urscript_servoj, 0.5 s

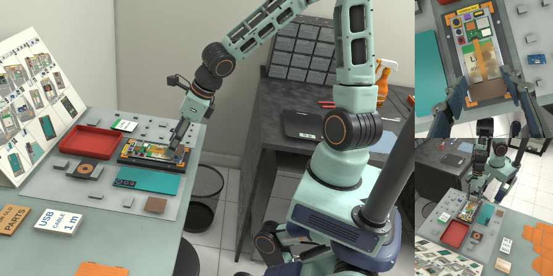R joints 41 20 66 128 -41 29 33, 459 137 880, 32 12 -94, 35 -94 0, 59. Torso joints 254. Base. Camera 51 847 1444, 33 -77 -55, -88 -46 11
servoj([0.7234, 0.3545, 1.1527, 2.2339, -0.7127, 0.4993, 0.5764])
rq_move(147)
set_torso([0.254])
set_base([0.000, 0.000, 0.0000])

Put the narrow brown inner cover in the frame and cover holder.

servoj([0.7126, 0.3477, 1.1686, 2.2165, -0.6922, 0.5229, 0.5780])
rq_move(166)
